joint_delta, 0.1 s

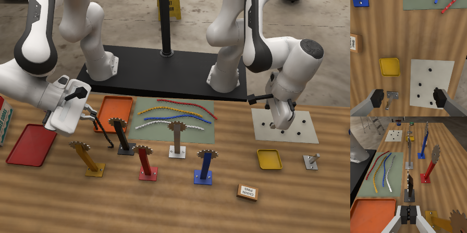R joints -109 -10 117 119 69 72 62, 593 -119 228, -5 80 -59, 100 6 0, 4. L joints -20 -18 -1 147 10 47 67, 471 498 170, 11 -10 -99, -99 -8 -10, 80. Camera 1008 233 857, -58 -9 -81, -14 99 -2

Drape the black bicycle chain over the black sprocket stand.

R503505499503497497500499
